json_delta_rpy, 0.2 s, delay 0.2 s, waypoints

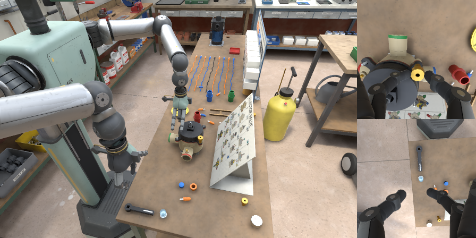R 453 -299 292, 1 0 -100, -1 100 0, 36, tips 0 -28 145, 23 99 133, 0 26 147, -23 101 131. L 518 172 158, 0 -1 -100, 2 100 -1, 23, tips 0 23 145, 23 -102 129, 0 -17 145, -23 -102 130. Base. Camera 722 -619 857, -21 73 -65, 97 23 -5

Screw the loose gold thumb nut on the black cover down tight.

{"right": {"position": {"x": 0.1, "y": -0.7, "z": -0.3}, "thumb": {"thumb_x": 0.0, "thumb_y": 0.3, "thumb_z": 0.0}, "index": {"index_x": 0.0, "index_y": 4.1, "index_z": -4.0}, "middle": {"middle_x": 0.0, "middle_y": 0.6, "middle_z": 0.0}, "ring": {"ring_x": 0.0, "ring_y": 1.8, "ring_z": -1.2}}, "left": {"position": {"x": -0.1, "y": -0.2, "z": -0.5}, "rotation": {"roll": -0.3, "pitch": -0.2, "yaw": -45.0}, "grip": 0.03, "thumb": {"thumb_x": 0.0, "thumb_y": -22.0, "thumb_z": -8.0}, "index": {"index_x": 0.0, "index_y": 10.5, "index_z": 8.7}, "middle": {"middle_x": 0.0, "middle_y": 27.0, "middle_z": -13.0}, "ring": {"ring_x": 0.0, "ring_y": 9.6, "ring_z": 8.1}}, "base": {"forward": 0.1, "left": 0.1, "turn_left": 0.0}}
